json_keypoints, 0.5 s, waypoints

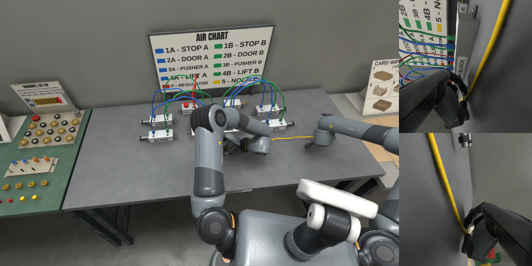R 678 -314 8, 19 -71 -68, 98 12 15, 0, tips 13 35 106, 25 57 109, 6 44 67, -13 41 59. L 492 230 8, -27 67 -69, -84 -51 -17, 0, tips 13 -36 106, 25 -58 109, 6 -44 69, -13 -41 61. Base. Camera -102 198 854, 62 13 -77, 18 -98 -3
{"right": {"points": [654.6, -229.7, 89.5, 667.8, -315.7, 6.3, 687.4, -313.3, 9.3], "thumb": [13.2, 35.5, 106.4], "index": [24.9, 57.4, 109.4], "middle": [5.6, 44.1, 67.3], "ring": [-13.3, 40.6, 59.0]}, "left": {"points": [524.5, 149.6, 91.0, 483.6, 225.0, 6.5, 500.5, 235.2, 9.8], "thumb": [13.2, -35.5, 106.2], "index": [24.9, -57.5, 109.0], "middle": [5.6, -44.0, 68.7], "ring": [-13.3, -40.6, 61.0]}, "base": [0.0, 0.0, 0.000]}

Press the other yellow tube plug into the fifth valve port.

{"right": {"points": [660.5, -260.1, 148.1, 662.9, -301.3, 35.0, 682.8, -299.3, 36.5], "thumb": [21.5, 51.5, 98.5], "index": [23.9, 39.4, 96.4], "middle": [5.6, 45.2, 63.5], "ring": [-13.3, 41.6, 56.9]}, "left": {"points": [511.1, 177.9, 149.7, 488.6, 210.3, 35.9, 505.3, 221.2, 37.5], "thumb": [20.7, -46.4, 101.4], "index": [23.9, -44.5, 100.1], "middle": [5.6, -44.1, 63.1], "ring": [-13.3, -41.6, 57.0]}, "base": [0.1, 0.0, 0.000]}
